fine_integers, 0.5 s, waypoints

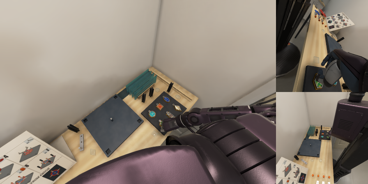R 201 -224 915, 12 -1 -99, 10 99 0, 5, tips 14 27 91, 15 52 92, 5 37 62, -8 34 55, -18 33 50. Base. Camera 111 -24 1554, 51 -17 -85, -33 -95 0
20097,-22435,91540,1536,30147,-57,514,1447,2671,9074,1502,5212,9174,544,3677,6235,-806,3391,5527,-1768,3295,4977,0,0,0

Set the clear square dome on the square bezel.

20273,-22441,91459,1537,30162,-57,510,1488,2729,9053,1448,5189,9156,542,3678,6245,-812,3399,5477,-1724,3305,4914,-1786,5461,-894
